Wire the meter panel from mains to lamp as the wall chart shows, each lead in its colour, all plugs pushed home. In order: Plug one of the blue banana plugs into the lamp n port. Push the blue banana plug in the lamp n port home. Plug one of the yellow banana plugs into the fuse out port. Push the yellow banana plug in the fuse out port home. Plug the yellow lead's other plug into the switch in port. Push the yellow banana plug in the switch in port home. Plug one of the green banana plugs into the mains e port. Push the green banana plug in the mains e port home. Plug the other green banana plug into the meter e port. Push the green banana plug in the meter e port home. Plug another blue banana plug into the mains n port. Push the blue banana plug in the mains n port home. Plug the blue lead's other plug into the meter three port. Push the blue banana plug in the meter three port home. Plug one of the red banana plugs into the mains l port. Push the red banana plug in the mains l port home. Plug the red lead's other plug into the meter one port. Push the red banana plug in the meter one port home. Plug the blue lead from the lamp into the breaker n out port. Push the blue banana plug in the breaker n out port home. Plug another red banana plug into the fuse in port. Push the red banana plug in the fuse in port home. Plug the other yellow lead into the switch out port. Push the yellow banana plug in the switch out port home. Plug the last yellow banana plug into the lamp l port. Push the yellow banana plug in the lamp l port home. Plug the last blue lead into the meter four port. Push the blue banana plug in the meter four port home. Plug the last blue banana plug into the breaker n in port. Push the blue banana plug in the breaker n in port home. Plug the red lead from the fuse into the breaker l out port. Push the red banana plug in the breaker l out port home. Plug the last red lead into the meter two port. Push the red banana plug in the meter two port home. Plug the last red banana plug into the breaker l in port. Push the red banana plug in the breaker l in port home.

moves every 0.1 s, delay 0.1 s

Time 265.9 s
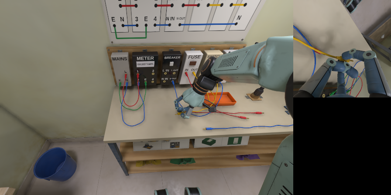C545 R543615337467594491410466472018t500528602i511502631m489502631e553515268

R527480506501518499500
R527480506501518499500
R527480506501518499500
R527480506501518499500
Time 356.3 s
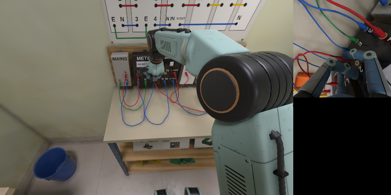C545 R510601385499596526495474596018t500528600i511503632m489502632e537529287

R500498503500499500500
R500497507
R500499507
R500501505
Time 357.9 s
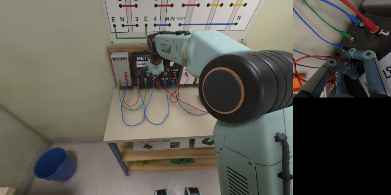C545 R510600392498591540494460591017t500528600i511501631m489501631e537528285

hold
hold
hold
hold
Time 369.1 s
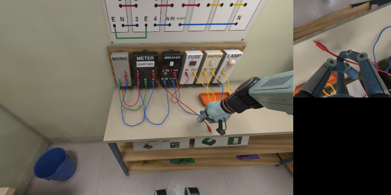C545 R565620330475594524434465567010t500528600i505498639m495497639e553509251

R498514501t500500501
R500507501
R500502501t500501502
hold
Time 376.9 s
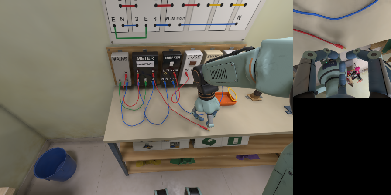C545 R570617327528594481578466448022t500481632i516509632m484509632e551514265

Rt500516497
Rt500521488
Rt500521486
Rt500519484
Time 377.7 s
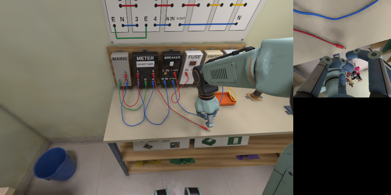C545 R570617327528594481578466448023t500522610i516509632m484509632e551514265

hold
R500507500500501500500
R500516501t500501501
R499523502500502500500t500500501
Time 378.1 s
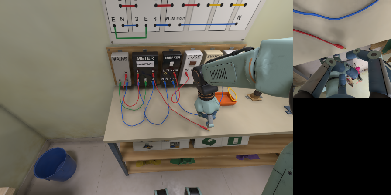C545 R570619327528594481578466447027t500528602i516509632m484509632e551514266

R499526502501502499500
R499522501501502499500
R499516500t500500498
R500510500
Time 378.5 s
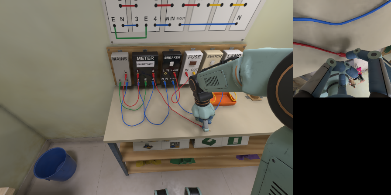C545 R570630328528594480576465445027t500528603i516509632m484509632e551518272

R500505500t500500498
hold
R500501500
Rt500500501
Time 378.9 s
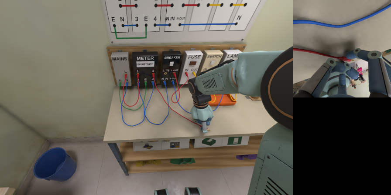C545 R570632328528594480576466445028t500528600i516509632m484509632e551518273

Rt500500502
Ri492496502m508496502
Ri492496500m509495500
Ri487493490m513493490
Rt500500498i487493489m513492489
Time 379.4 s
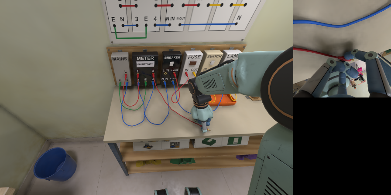C545 R570632328528594480576466445020t500528602i512506634m489506634e551518273

Rm513494489
Rm515498489
Rm516501489
hold
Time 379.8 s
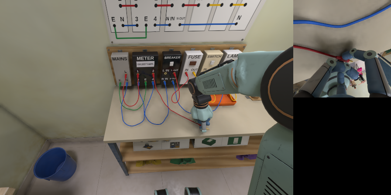C545 R570632328528594480576466445018t500528600i512502630m490502630e551518273

Rt500500501i487498493
Rt500500502m515499489
hold
hold
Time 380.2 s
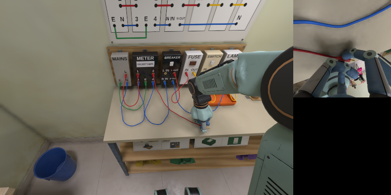C545 R570632328528594480576466445018t500528602i512501630m490503630e551518273

R500489500
R499477501500499500500
R495472505500493501500
R491472510500486501500
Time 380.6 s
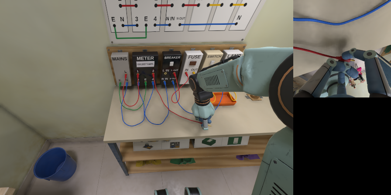C545 R570625329528594481577466446018t500528602i512501630m490503630e551517270

R488480513500483500500
R487489514500482500500
R487493514500481501500
R487493513500481501500
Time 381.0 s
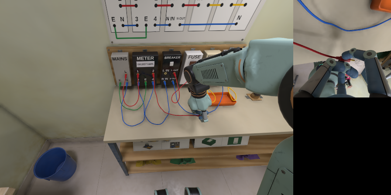C545 R564618334532594489589467469018t500528602i512501630m490503630e550515266

R487493513500481501500
R487494513500482501500
R487494512501482501500
R486493512501481501500
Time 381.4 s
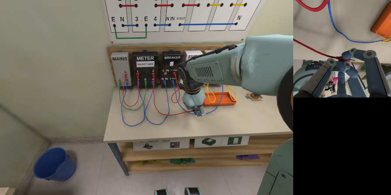C545 R558614341532595500595468499017t500528602i512501630m490503630e548514265

R486493512500481501500
R486494513500481501500
R486494512500482501500
R486493511500481501500
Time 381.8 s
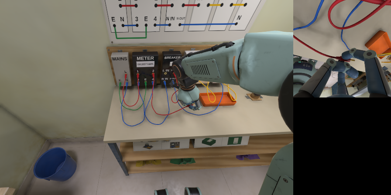C545 R552611347530595509591469526018t500528602i512501630m490503630e547514264

R486493512500481501500
R487493512500481501500
R487493512500481501500
R486493512500482501500
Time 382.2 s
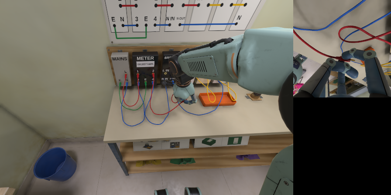C545 R545608352525595517580470552018t500528602i512501630m490503630e547514264

R486493512500482501500
R487493512500481501500
R487493512500481501500
R487494512499481501500
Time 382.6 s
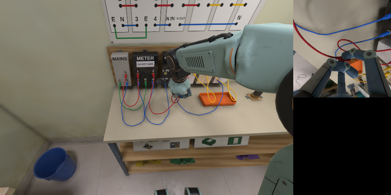C545 R539605358519596523562471572018t500528602i512501630m490503630e546514265

R487494513499481500500
R488494513500482500500
R489494513500482501500
R489495514500481501500
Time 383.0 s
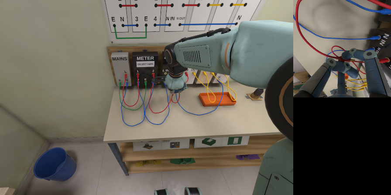C545 R534603363513596526542471586018t500528602i512501630m490503630e546515267

R491495515500481501500
R493496516499481501500
R495497518499481500500
R497499522500482500500
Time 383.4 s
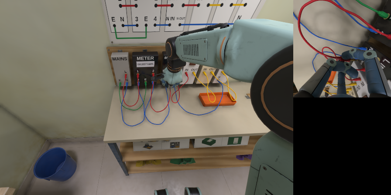C545 R530601370504596527516473595017t500528602i512501630m490503630e545517271

R498500529500484500500
R499500533500488500500
R499500528500493501500
R499500518
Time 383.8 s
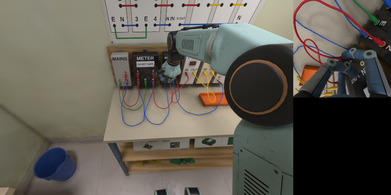C545 R529601382498597526495474596018t500528602i512500630m491503630e545523280

R499500509501500500500
hold
hold
hold
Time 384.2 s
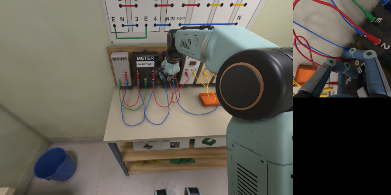C545 R529600386498596527494473596018t500528602i512500630m491503630e544527285

hold
hold
hold
R502501501502506500500
R503502503504511500500
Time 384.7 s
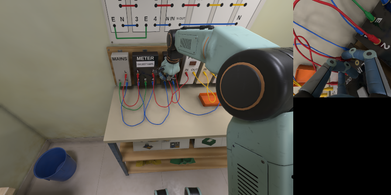C545 R529601386498596527496473596018t500528602i512500630m491503630e544527285

R502502505505511500500
R501502506504509499500
hold
R500500501501501500500
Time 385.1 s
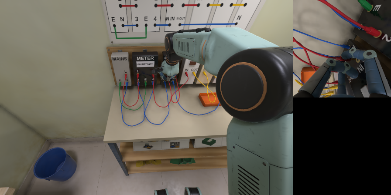C545 R530602388503594533510467594018t500528602i512500630m491503630e544526284

hold
hold
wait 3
R500500502
R500500504
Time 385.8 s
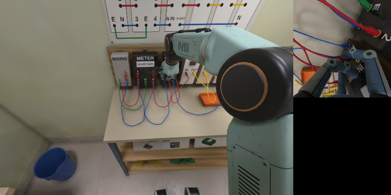C545 R530601388503594533510467594018t500528602i512500630m491503630e544526284

R500500504
R500500503
R499500503
R499500504
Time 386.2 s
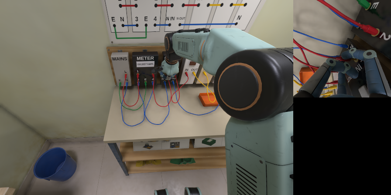C545 R530601390503594533510467594018t500528602i512500630m491503630e543527285

R498498506503498500500
R497496507505495499500
R497496508505494499500
R498498509505495500500
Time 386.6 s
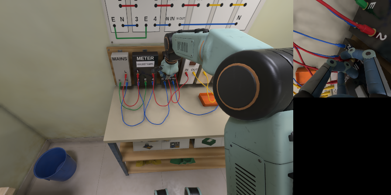C545 R529601392503593537506463593017t500528602i511498629m490502630e543527285

R499499505
R499499500t500500497
R499500499t500499495
Rt500500499
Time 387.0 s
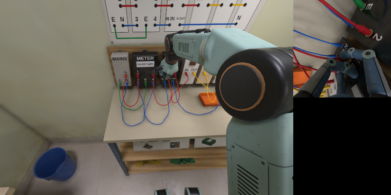C545 R529600393501591541503459591017t500528600i511497629m489501630e544526284

Rt500500503
Rt500501504
hold
hold
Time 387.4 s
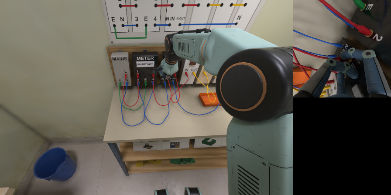C545 R529600393501591541503459591018t500528602i511498629m489502630e544526284

hold
Rt500499498i512508507m488507506
Ri511513509m487511508
Rt500500499i510517508m488512508
Ri501507505m499504505
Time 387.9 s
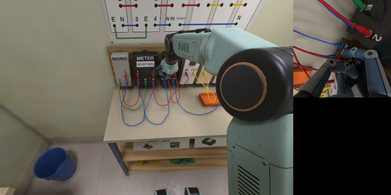C545 R529600393501591541503459591027t500528601i518504635m483507634e544526284

Rt500500501i492500502m505498503
Rt500500502i491497502m505496503
Ri492496501m502497503
Ri493494501m499499503
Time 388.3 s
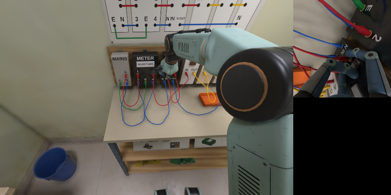C545 R529600393501591541502459591027t500528602i515508640m483510641e544526284

Ri497494502
Ri504497504
Ri512502505
Ri509506503m501500501
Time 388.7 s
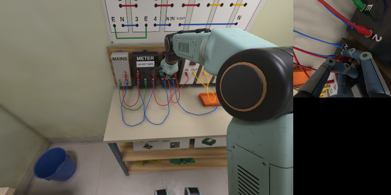C545 R529600393501591541502459591025t500528603i513503643m481509643e544526284

Ri502506501m501500502
R500499497500499500500i497504500m502500502
R501498494500498500500m502500502
R501497492500497500500i497501501
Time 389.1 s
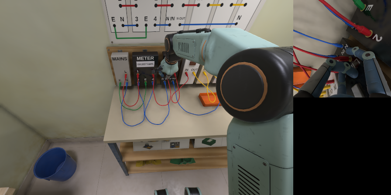C545 R529600392500591541502459591030t500528603i519509646m482509645e544525283

R501497490500497500500
R501497489500497500500
R501496490500496500500
R501497492
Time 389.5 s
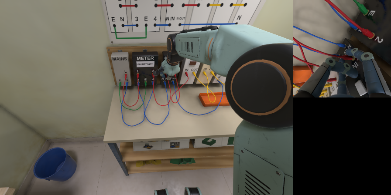C545 R529598388499591541497459591028t500528603i517510647m483509646e545522278

R500498495500498500500
R500499497
hold
R500500500
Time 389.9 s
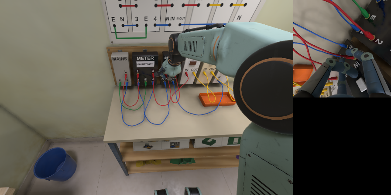C545 R529598386497591541494459591028t500528603i517510647m483509646e545521277

hold
Ri492495500m508496501
Ri484490491m516491491
Ri484490491m516491491
Ri484491489m516491489
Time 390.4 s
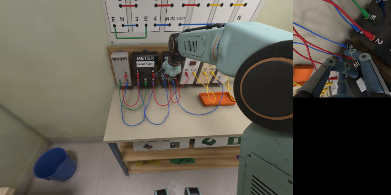C545 R529598386497591541495459591016t500528603i509504645m491504644e545521277

Ri484493489m516493489
Ri483495489
Rt500500498
Rt500500497i484497490m515496490
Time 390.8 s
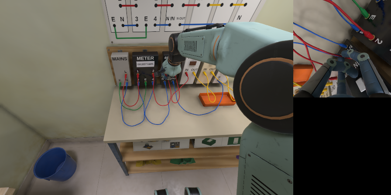C545 R529598386497591541494459591014t500528600i509501643m492502643e545521277

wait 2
R500500503
R499500507
R498500512
R497501517
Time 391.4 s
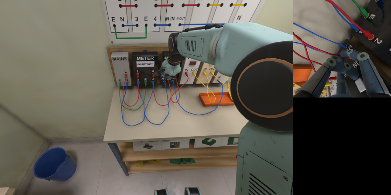C545 R529598388497591541494459591014t500528600i508499642m492499641e545522279

R497501518
R498501517
R499501512
R499502508
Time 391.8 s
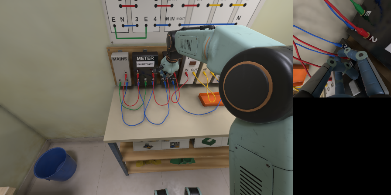C545 R528597393498591540494459591019t500528600i508491639m492491638e544526284

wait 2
Rt500500501
hold
R500502502
R500502497
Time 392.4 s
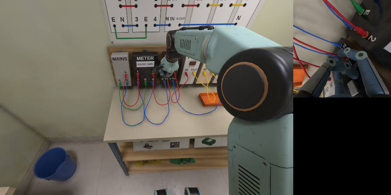C545 R528597394498591541494459591019t500528601i508491638m491491638e544526284

R500502495
hold
hold
Rt500500499i489501495m511501495
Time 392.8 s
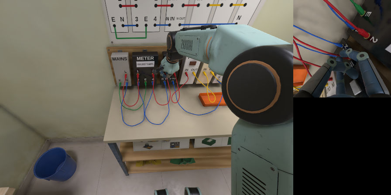C545 R528598391497591541495459591015t500528601i508497641m492496640e544524282

Ri508505500m492505500
hold
Rt500500501i508505499m492505499
Ri510506501m491505500
Rt500500501i506506504m494507504
